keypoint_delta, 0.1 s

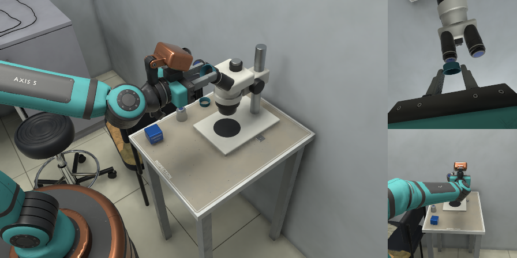R 3 472 666, 80 6 60, -60 0 80, 41. Camera 777, -4 71 70, 100 5 0

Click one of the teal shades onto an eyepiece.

R503505503492499509506500490
